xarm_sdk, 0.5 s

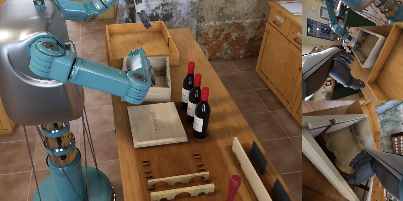R 474 20 57, 33 -25 -91, 25 95 -17, 29, tips 15 25 125, 21 69 125, 4 69 125. L 543 324 246, 45 -13 -88, 28 96 0, 74, tips 15 -3 125, 21 -91 125, 4 -92 125. Base. Camera 118 -1172 924, 23 76 -61, 96 -28 0
right.set_servo_cartesian([473.7, 19.9, 57.0, -169.3, 22.4, 169.3])
right.set_gripper_position(259)
right.move_thumb(14.8, 24.7, 124.6)
right.move_index(20.7, 69.0, 125.4)
right.move_middle(3.8, 68.9, 125.0)
left.set_servo_cartesian([543.3, 324.3, 245.6, -180.0, 28.2, 163.5])
left.set_gripper_position(653)
left.move_thumb(15.5, -2.7, 124.7)
left.move_index(21.2, -91.3, 125.1)
left.move_middle(4.1, -91.6, 125.3)
base.move(0.0, 0.0, 0.0)

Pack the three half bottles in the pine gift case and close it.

right.set_servo_cartesian([464.1, -5.5, 146.4, -170.1, 25.5, 171.1])
right.set_gripper_position(651)
right.move_thumb(14.8, 2.7, 124.6)
right.move_index(21.0, 91.4, 125.5)
right.move_middle(3.8, 91.3, 125.5)
left.set_servo_cartesian([543.2, 324.3, 245.0, -180.0, 28.2, 163.5])
left.set_gripper_position(655)
left.move_thumb(15.6, -2.5, 124.7)
left.move_index(21.1, -90.9, 125.2)
left.move_middle(4.1, -91.8, 125.3)
